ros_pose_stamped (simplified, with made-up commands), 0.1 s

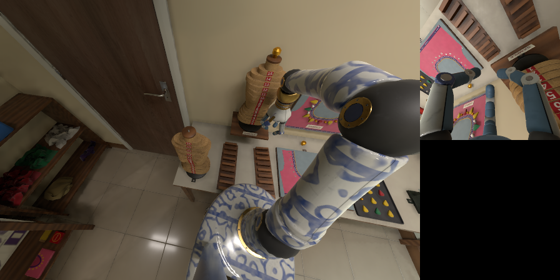R 487 29 294, 2 -9 -100, 84 54 -3, 33, tips 0 -28 146, 20 11 145, -19 11 145. Base. Camera 5 174 830, 50 18 -84, 33 -94 0
pose: {position: {x: 0.4871, y: 0.0292, z: 0.2939}, orientation: {x: 0.476, y: 0.878, z: -0.034, w: 0.030}}
gripper: {position: 0.0327}
thumb: {thumb_x: 0.0000, thumb_y: -0.0275, thumb_z: 0.1455}
index: {index_x: 0.0200, index_y: 0.0113, index_z: 0.1445}
middle: {middle_x: -0.0194, middle_y: 0.0114, middle_z: 0.1447}
base: {forward: 0.0000, left: 0.0000, turn_left: 0.000}

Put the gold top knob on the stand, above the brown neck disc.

pose: {position: {x: 0.5111, y: -0.0112, z: 0.2647}, orientation: {x: 0.499, y: 0.865, z: -0.035, w: 0.035}}
gripper: {position: 0.0448}
thumb: {thumb_x: 0.0000, thumb_y: -0.0307, thumb_z: 0.1465}
index: {index_x: 0.0267, index_y: 0.0153, index_z: 0.1462}
middle: {middle_x: -0.0265, middle_y: 0.0153, middle_z: 0.1464}
